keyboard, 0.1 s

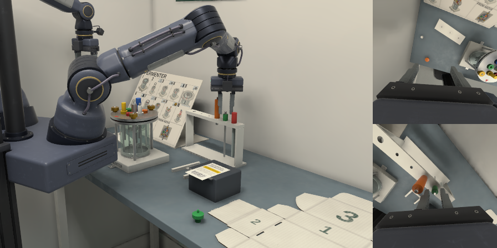R 142 335 1359, 0 100 0, 100 0 -2, 27. L -398 218 1569, 0 100 0, 80 0 -60, 82. Base. Camera 1290, 0 27 96, 100 0 0

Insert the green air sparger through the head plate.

R> f4
